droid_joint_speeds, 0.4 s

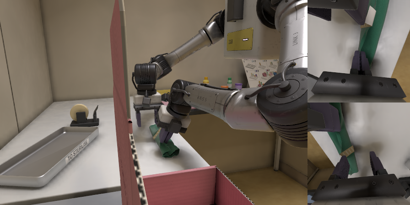R joints 58 10 -83 94 59 -93 -16, 436 47 75, 0 0 -100, 99 13 0, 56. L joints 35 47 -73 125 30 -67 -10, 389 133 45, 36 -30 -88, -93 -12 -34, 2. Torso joints 383. Base. Camera 464 819 313, -7 -97 -21, -100 7 -3

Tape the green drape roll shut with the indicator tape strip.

[-0.04, -0.04, -0.03, -0.18, -0.05, 0.10, -0.11, 0.41, 0.00, 0.00, 0.00, 0.00, 0.00, 0.00, 0.00, 1.00, 0.000, 0.000, 0.000, 0.000]
